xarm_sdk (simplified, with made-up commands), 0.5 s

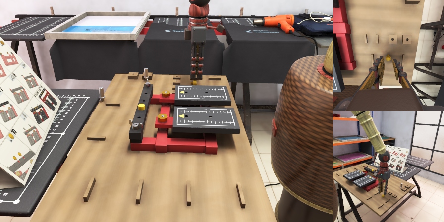R 467 -258 73, 0 0 -100, 21 -98 0, 28. Camera 370 729 461, 18 -85 -50, -98 -21 -1
arm.set_servo_cartesian([467.0, -258.1, 72.6, 180.0, 0.2, 12.2])
arm.set_gripper_position(177)

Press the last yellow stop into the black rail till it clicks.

arm.set_servo_cartesian([473.9, -256.0, 75.1, 180.0, 0.3, 11.7])
arm.set_gripper_position(158)
